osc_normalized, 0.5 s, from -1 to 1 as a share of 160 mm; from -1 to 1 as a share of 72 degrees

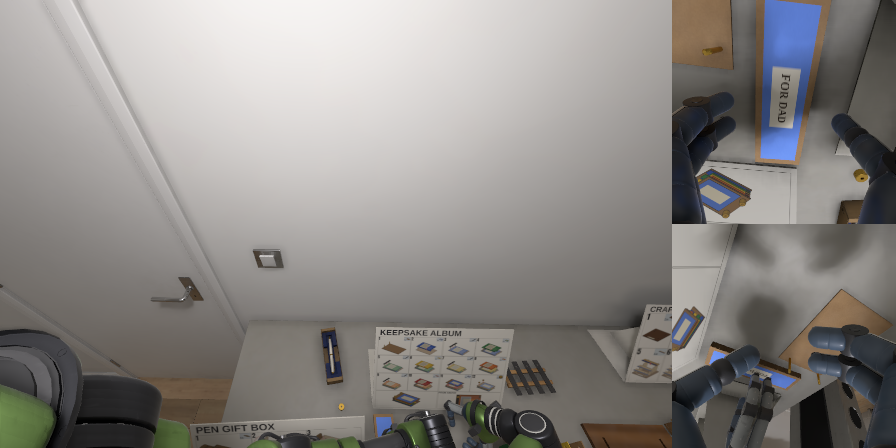R 326 -291 108, -13 22 -97, -68 -73 -7, 36, tips 0 -27 130, 12 26 130, -12 26 131. L 254 -111 65, 0 0 -100, -21 98 0, 83, tips 0 50 146, 12 -49 146, -12 -49 147. Base. Camera 113 15 1043, 72 15 -67, 20 -98 0

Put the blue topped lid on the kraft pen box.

[0.000, 0.000, 0.000, 0.000, 0.000, 0.000, 0.43, 0.000, 0.000, 0.000, 0.000, 0.000, 0.000, 0.000, 0.000, 0.000, 0.008, 0.003, -0.198, 0.008, -0.005, 0.000, -0.26, 0.000, -0.017, 0.000, 0.000, 0.027, 0.000, 0.000, 0.013, 0.000, 0.000, 0.000, 0.000]
